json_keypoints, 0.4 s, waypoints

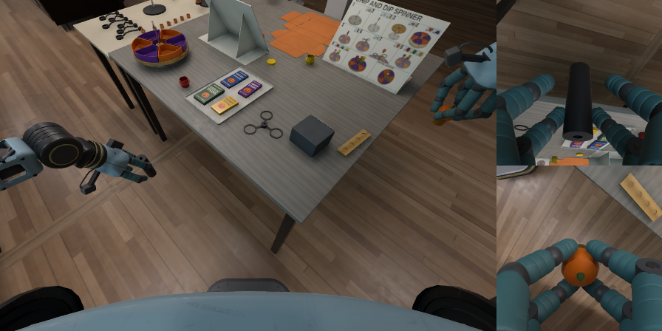R 453 -422 351, 0 0 -100, 99 -15 0, 6, tips 20 -9 130, 19 14 130, -19 9 130, -19 -7 129. L 443 312 152, 36 -21 -91, 50 86 0, 44, tips 18 30 131, 19 -30 131, -19 -19 133, -19 18 133. Base. Head 0 57. Camera 121 -1 658, 54 0 -84, 0 -100 0
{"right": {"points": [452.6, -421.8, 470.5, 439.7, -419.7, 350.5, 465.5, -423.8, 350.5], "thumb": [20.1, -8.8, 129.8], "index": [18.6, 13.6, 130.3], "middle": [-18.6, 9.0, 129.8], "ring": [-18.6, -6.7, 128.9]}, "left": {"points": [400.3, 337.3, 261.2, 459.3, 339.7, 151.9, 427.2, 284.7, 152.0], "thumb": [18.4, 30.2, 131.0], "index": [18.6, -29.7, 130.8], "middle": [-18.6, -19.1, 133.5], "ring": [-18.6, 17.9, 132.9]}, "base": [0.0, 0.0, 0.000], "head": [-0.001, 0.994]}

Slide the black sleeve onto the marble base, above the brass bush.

{"right": {"points": [453.1, -421.8, 470.5, 443.2, -420.3, 350.5, 462.9, -423.4, 350.5], "thumb": [18.1, 11.7, 118.9], "index": [18.6, -17.3, 111.3], "middle": [-18.6, -19.8, 110.9], "ring": [-18.6, 19.6, 111.2]}, "left": {"points": [400.7, 337.4, 261.1, 459.8, 339.9, 151.9, 427.5, 284.5, 151.9], "thumb": [18.4, 30.5, 130.9], "index": [18.6, -30.3, 130.6], "middle": [-18.6, -5.3, 129.4], "ring": [-18.6, 4.2, 128.5]}, "base": [69.6, 92.6, -0.158], "head": [-0.003, 0.994]}
